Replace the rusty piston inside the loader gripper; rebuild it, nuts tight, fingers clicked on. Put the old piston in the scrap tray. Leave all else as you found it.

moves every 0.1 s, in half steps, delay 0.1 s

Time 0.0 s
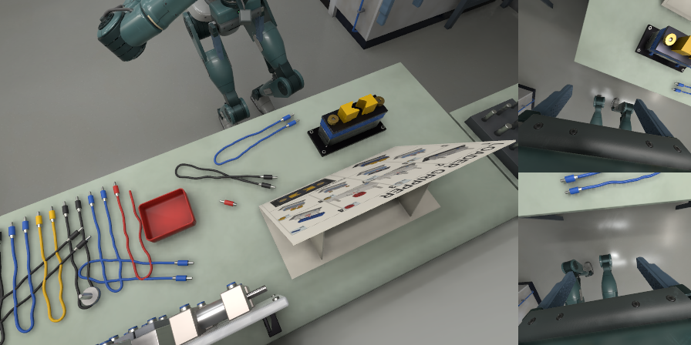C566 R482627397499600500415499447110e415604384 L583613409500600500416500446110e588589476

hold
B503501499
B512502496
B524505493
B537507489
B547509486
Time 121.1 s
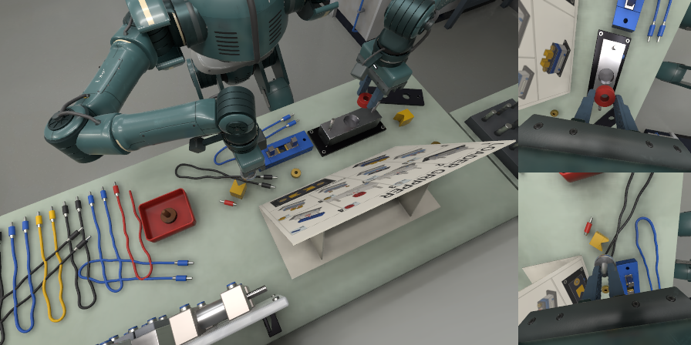C566 R489641315500600500458500591012e413599314 L562631358500600500459500591034e607592413

B497540500
B497539500
B497538500
B498537500
B498534500
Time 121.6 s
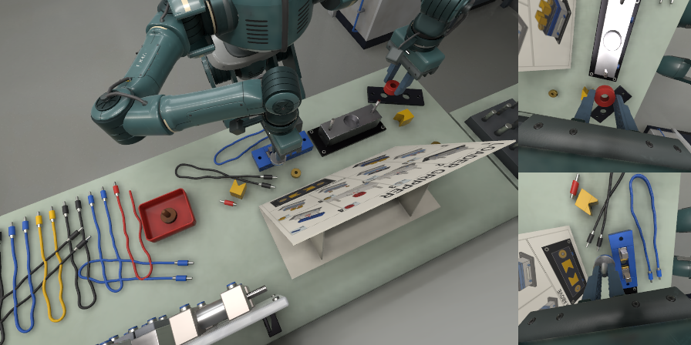C566 R507641324500600500458500591012e431599324 L581631367500600500459500591034e625592423

B498532500
B498530500
B498527500
B498522500
B498518500
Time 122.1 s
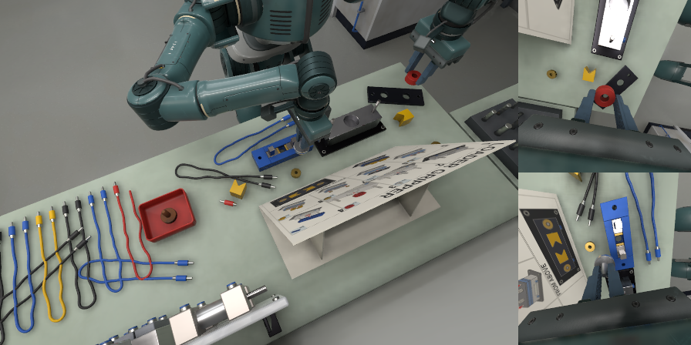C566 R521641332500600500458500591012e446599331 L595631374500600500459500591034e640592430

B499515500
B500511500
B500506500
hold
hold
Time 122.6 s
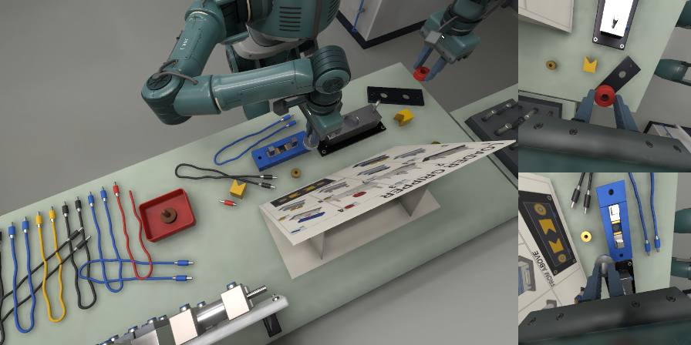C566 R526641334500600500458500591012e452599334 L600631377500600500459500591034e646592433

hold
hold
R512486510 L505500505
R529472520 L508500509
R550458534
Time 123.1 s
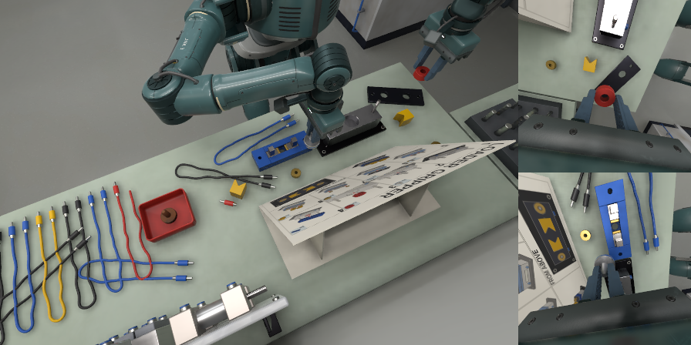C566 R528639336500600500459500591012e453599334 L600631378500600500459500591034e646592434

R563456546e563452499
R572466552502500500500e572448503
R579484555
R579512555 L500500500
R572532552
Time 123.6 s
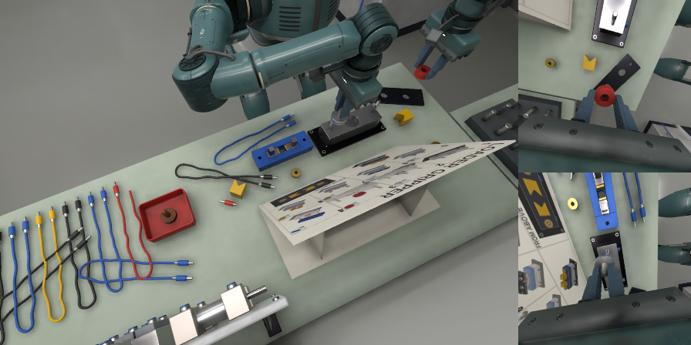C566 R546631348500600500459500591012e470589334 L601631378500600500459500591034e646592435

R555538539
R538532527
R519520514
R507508505
hold
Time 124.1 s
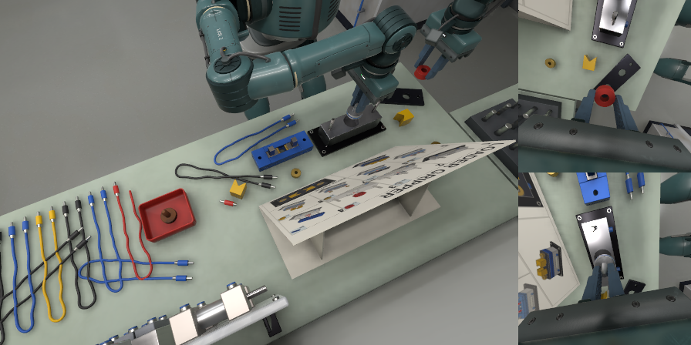C566 R556639356500600500459500591012e484592335 L601631378500600500459500591034e646592435

hold
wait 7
R502516498500502500500
R501530494
R501538496
R502532498
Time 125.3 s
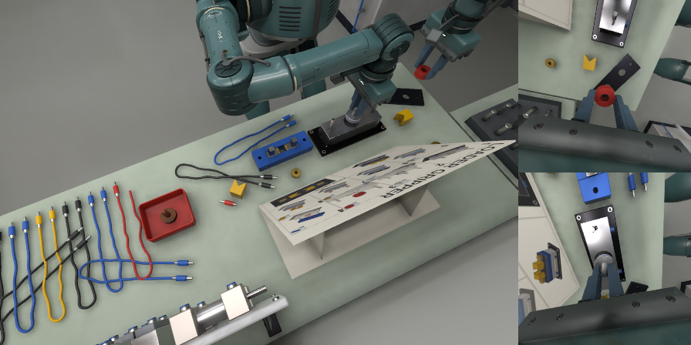C566 R556643355500600500459500591012e484593335 L601631378500600500459500591034e646592435

R500530500
R500528500
R500530500
R500532500 L502502498
R504524501
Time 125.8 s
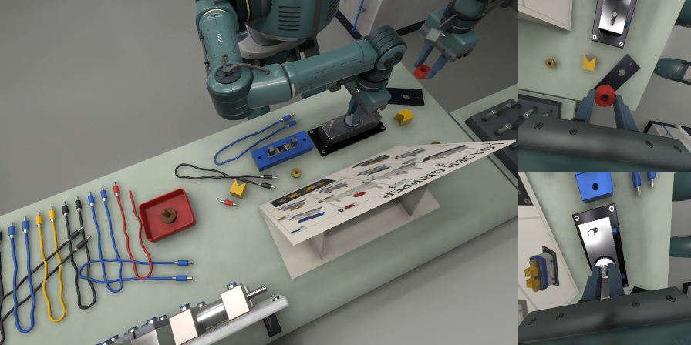C566 R556648354500600500459500591013e483597334 L600631378500600500459500591034e646592435

R507520503
hold
R507518503500500500500
R507514505
R507494505
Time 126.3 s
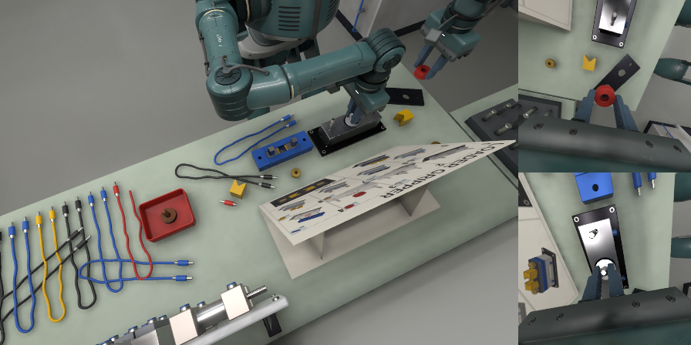C566 R556649354500600500460500591012e483597334 L600631378500600500459500591034e646592435

R507472505
R504448501 L502500500
R500440500
R500462500
R500486500
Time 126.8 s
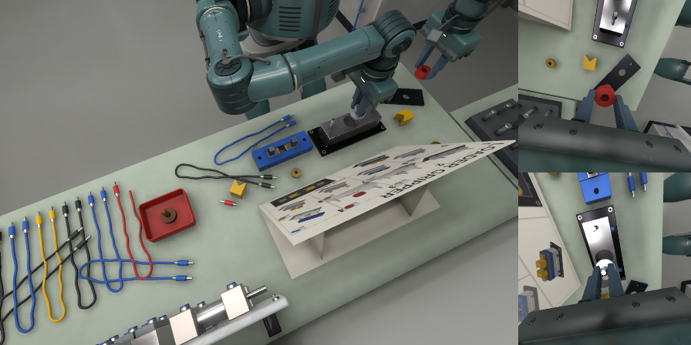C566 R557639355500600500459500591012e484593335 L601631378500600500459500591034e646592435

hold
hold
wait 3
R485486489500494500500
R466468474500488500500
R444452457500482500500
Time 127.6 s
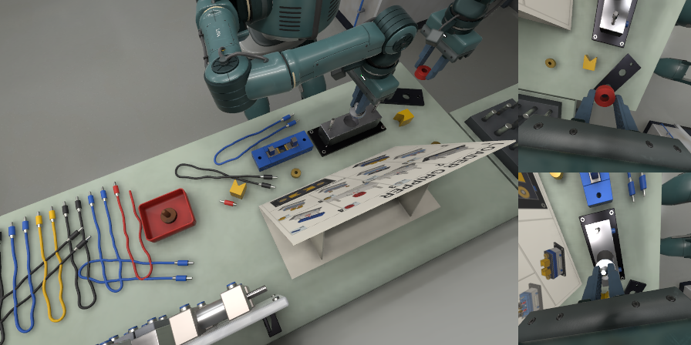C566 R555637353500600500457500590012e483592335 L601631378500600500459500591034e646592435

R429448443500476500500
R419460435500470500500e414490498
R412478431498466500500e407482505
R409496429498466502500e408490509
R409506427500468502500e414508510
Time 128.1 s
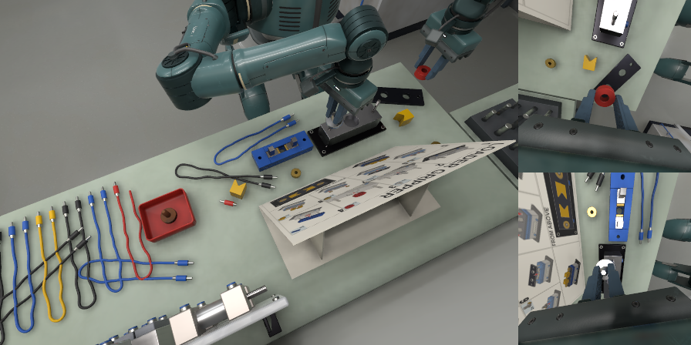C566 R533627336500600500434500575012e459588335 L601631378500600500459500591034e646592435

R409512427500466500500
R409514427498466500500
R409514427498466500500
R409514427498466502500
R409514427500466500500
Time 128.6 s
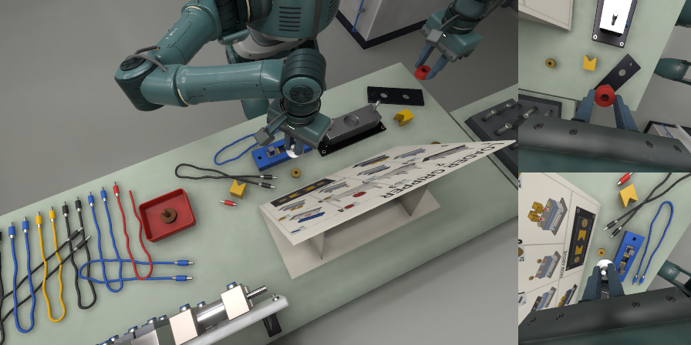C566 R511630319500600500416500555012e442593338 L601631378500600500459500591034e646592435

R409512427500466500500
R409512429498466500500
R409512427498466502500e461508520
R409514427498466500500e467502519
R409514427498466500500
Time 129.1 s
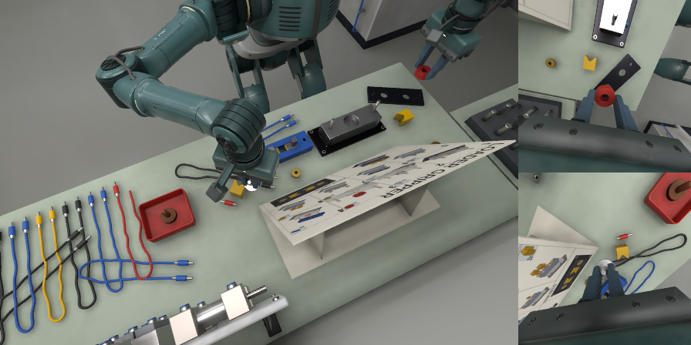C566 R487634300500600501404500527012e429597343 L601631378500600500459500591034e646592435

R409514427498466500500
R411512429498466502500
R421512437498470500500
R436510450498476500500
R463506469498486500500
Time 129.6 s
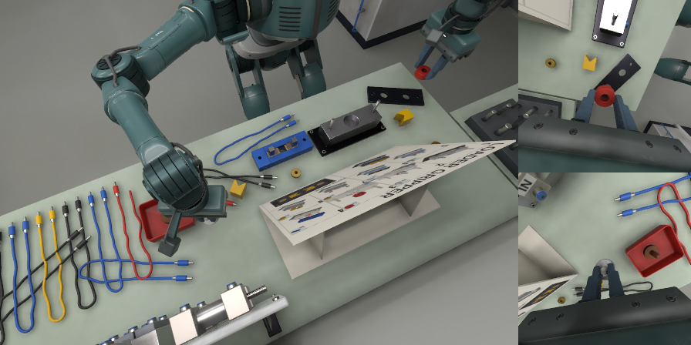C566 R464638282501600500400501497012e426599345 L601631378500600500459500591034e646592435

hold
hold
hold
hold
B500498500
B500494500
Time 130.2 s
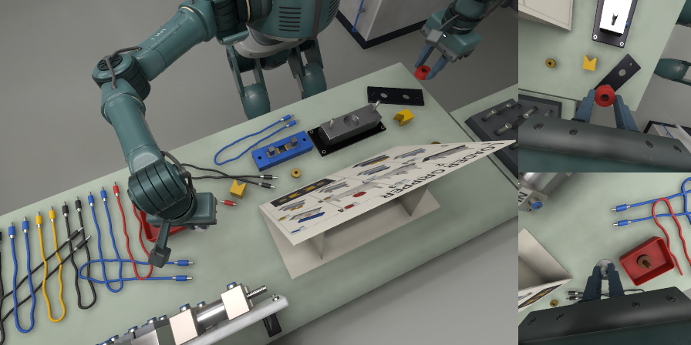C566 R462638280500600500400500495012e426599345 L601631378500600500459500591034e646592435

B501489500
B501485500
B502480500
B502476499
B502473499
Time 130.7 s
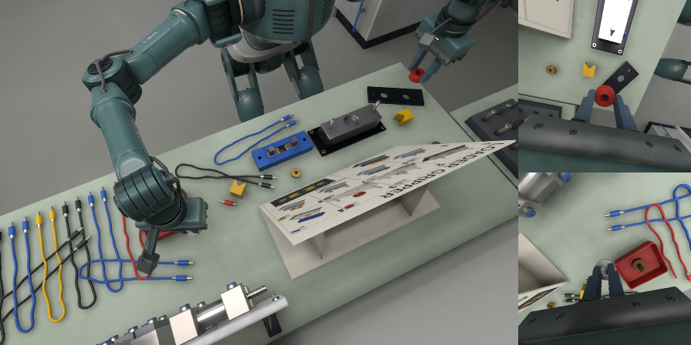C566 R457638278500600500400500495012e421599342 L595631375500600500459500591034e641592432

B502471499
B502468500
B502465500
B502463500
B503462499
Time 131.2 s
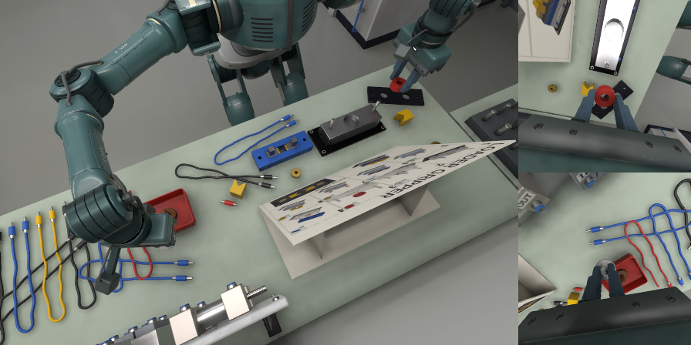C566 R442638270500600500400500495012e407599335 L581631368500600500459500591034e627592424

B503460499
B503460499
B502460499
B503461499
B503463500
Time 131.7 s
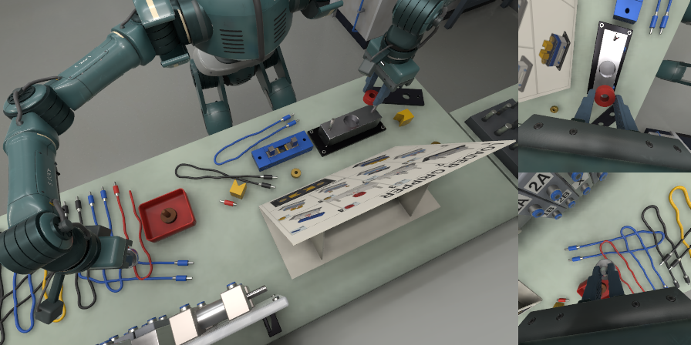C566 R424638261500600500400500496012e388599326 L563631358500600500459500591034e609592414

B503464500
B502466500
B502468499
B502472499
B502475499
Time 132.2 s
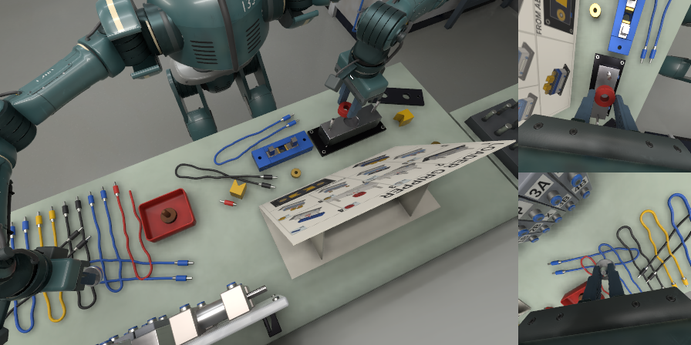C566 R407638252500600500400500496012e372599317 L546631349500600500459500591034e592592406

B501479500
B501483500
B501487500
B501491500
hold
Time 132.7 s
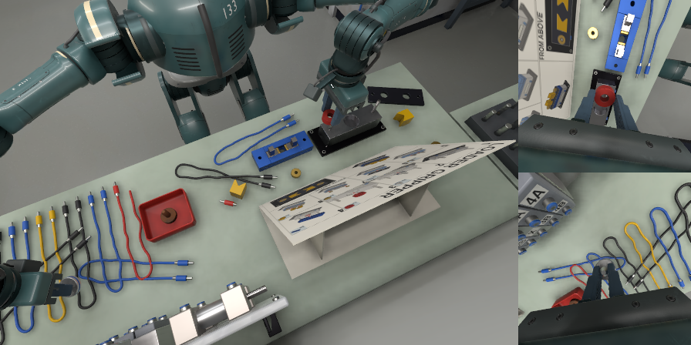C566 R398638248500600500400500496012e363599313 L537631344500600500459500591034e583592401

hold
hold
R495512497
R489524494
R491522494
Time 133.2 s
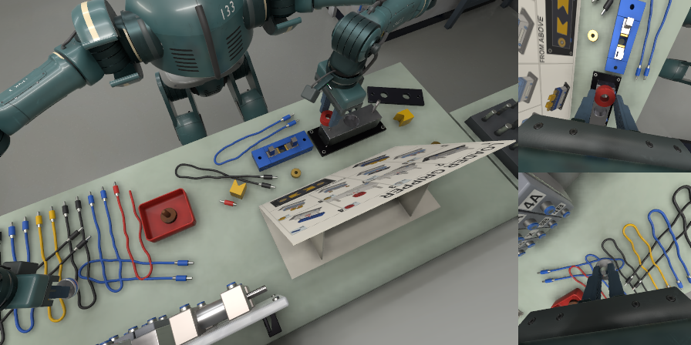C566 R397638247500600500400500496012e362599312 L536631344500600500459500591034e582592400

hold
hold
hold
R499512488
R501526477500498500500
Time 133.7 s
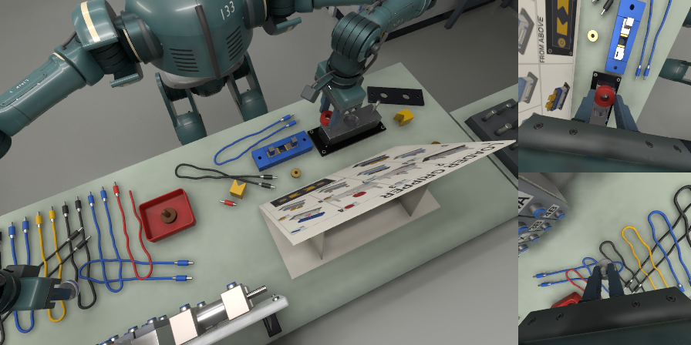C566 R396641246500600500400500496012e361600312 L536631344500600500459500591034e582592400

R500544482
R500550492
R500550498
R500542500
R500530500
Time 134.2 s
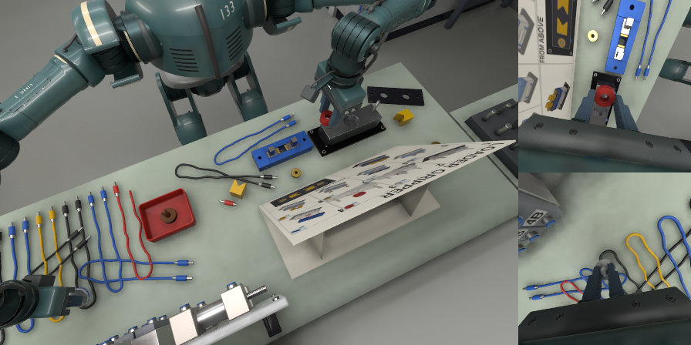C566 R396653243500600500400500495012e363603311 L536631344500600500459500591034e582592400

R500520500
R500510500
hold
R500500500
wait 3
R500500500500500500517
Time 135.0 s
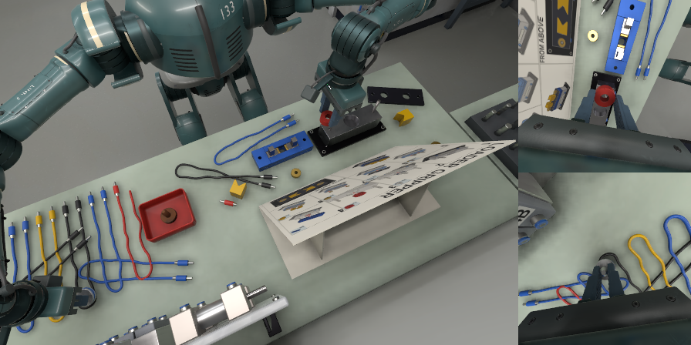C566 R395657243500600500400500495012e363605311 L536631344500600500459500591034e582592400

hold
hold
hold
R500492500
R500478500
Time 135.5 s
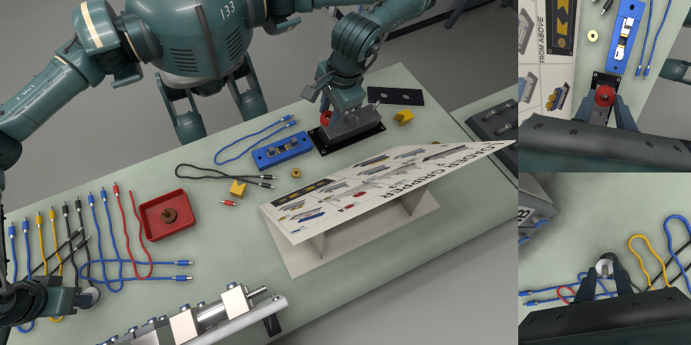C566 R395657243500600500400500495029e363605311 L536631344500600500459500591034e582592400

R499462506
R500454518
R499462523
hold
hold
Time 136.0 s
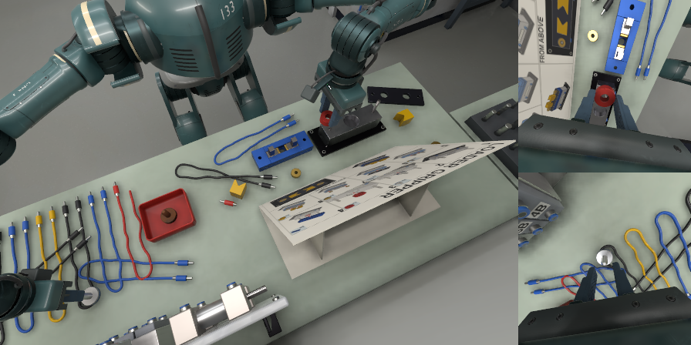C566 R395648246500600499400500495029e361603313 L536631344500600500459500591034e582592400

R500502500
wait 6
R500500498
hold
hold
hold
R501520496
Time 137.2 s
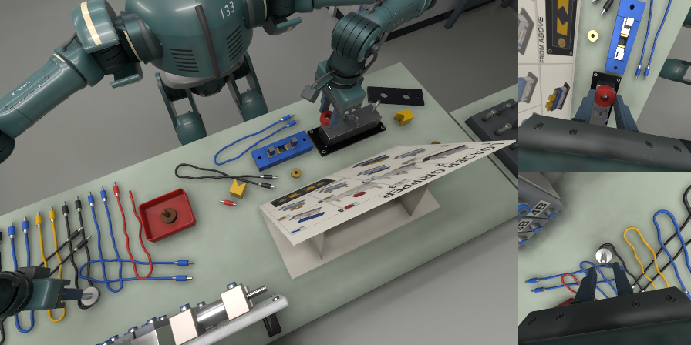C566 R395648246500600500400500495029e361602313 L536631344500600500459500591034e582592400

R502544491
R503562493
R501560496
R500538500
R500514500
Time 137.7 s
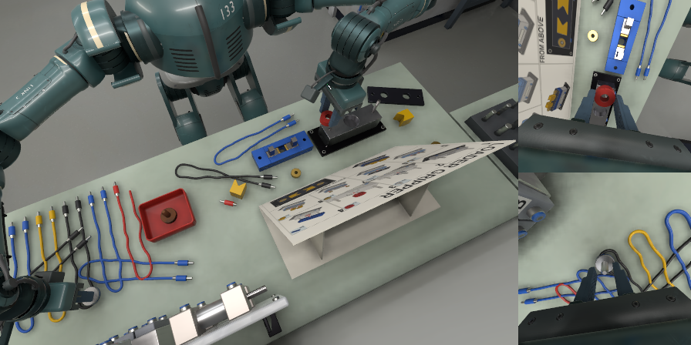C566 R396658245500600500400500495029e361606312 L536631344500600500459500591034e582592400

hold
R500500500500500500470
hold
hold
hold
